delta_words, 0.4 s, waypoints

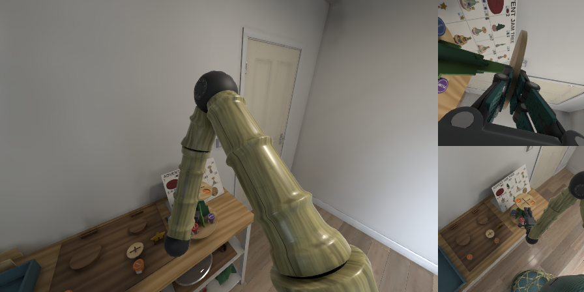R -126 519 547, 5 14 99, 17 -98 13, 8. Camera 827, 0 40 92, 100 0 0

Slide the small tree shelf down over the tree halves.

R down 10 away 1 tipaway 6 tipright 8 close 8
